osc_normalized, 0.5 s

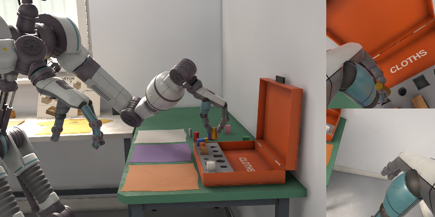R 538 -297 223, 0 0 -100, 100 1 0, 119, tips 21 -14 152, 30 130 154, 6 130 155. L 751 269 130, -2 2 -100, -89 -46 1, 13, tips 21 -39 153, 30 -73 154, 6 -72 155. Camera 1138 -1027 461, -42 89 -18, 91 42 -4

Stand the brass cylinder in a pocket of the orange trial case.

[0.000, 0.000, 0.000, 0.000, 0.000, 0.000, -1.00, 0.000, 0.000, 0.000, 0.000, 0.000, 0.000, 0.000, 0.000, 0.000, 0.069, -0.134, -0.198, -0.002, -0.001, -0.045, 1.00, 0.000, 0.000, 0.000, 0.000, 0.000, 0.000, 0.000, 0.000, 0.000]
